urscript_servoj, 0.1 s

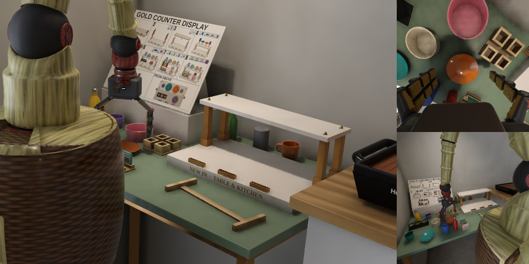R joints -12 23 40 97 -1 21 -6, 509 100 25, -1 -1 -100, 33 -94 1, 132. Torso joints 263. Base. Camera -961 -854 635, 85 41 -32, 45 -89 5
servoj([-0.2066, 0.3953, 0.6942, 1.6949, -0.0160, 0.3596, -0.1129])
rq_move(0)
set_torso([0.263])
set_base([0.000, 0.000, 0.0000])

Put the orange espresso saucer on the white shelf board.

servoj([-0.2051, 0.4352, 0.7116, 1.6725, -0.0181, 0.3223, -0.1122])
rq_move(31)
set_base([0.000, 0.000, 0.0004])
